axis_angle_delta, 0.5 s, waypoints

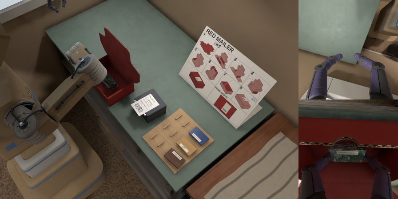R 468 -76 793, 41 -2 -91, 5 100 0, 78, tips 0 -50 146, 0 44 146. L 492 338 991, 8 -6 -99, -96 -26 -7, 30, tips 0 23 146, 0 -23 147. Base. Camera 60 -880 1985, 35 41 -84, 75 -66 0

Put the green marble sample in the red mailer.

right position: 0.0 0.0 0.0; gripper: 8.9; thumb: 0.0 -0.8 0.0; index: 0.0 0.9 0.0
left position: 0.0 0.0 0.0; gripper: 2.9; thumb: 0.0 0.0 0.0; index: 0.0 0.0 0.0
base: 0.0 0.0 0.0
